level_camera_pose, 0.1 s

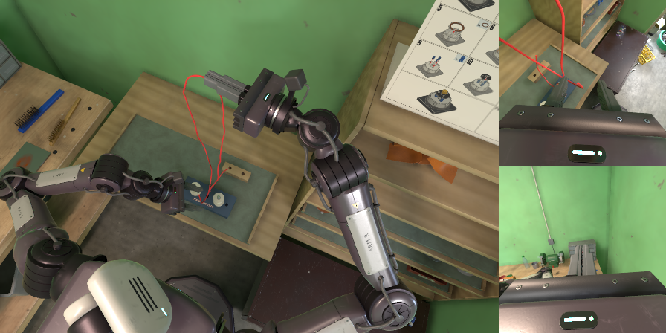R -29 471 380, -88 0 47, 47 0 88, 1. L -77 946 314, 70 71 8, 12 0 -99, 50. Base. Camera 1282, 7 91 41, 100 -8 0
R493618345412500547547500588001 L481737328570571508512500401050 B500500500

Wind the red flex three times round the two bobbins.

R493618345412500547547500588000 L481736328570571508512500401010
